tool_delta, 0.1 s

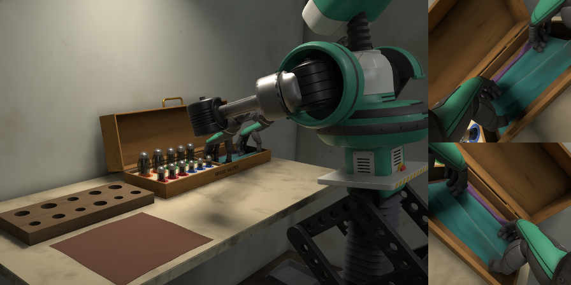R 149 396 1625, 5 100 -4, -89 6 46, 56, tips 15 11 125, 21 82 125, 4 82 125, -13 83 122, -27 84 109. L 36 397 1478, 4 100 -5, 65 -6 -76, 46, tips 15 -16 124, 21 -77 125, 4 -77 125, -12 -78 122, -28 -80 109. Base. Camera 1209, 0 21 98, 100 -2 0

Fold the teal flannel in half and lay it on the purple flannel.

R499499496495501500501t500500500i500499500m500501500r500500500l500500500 L499498492506500500499t500500500i500501500m501500501r500500500l500500500 B500500500
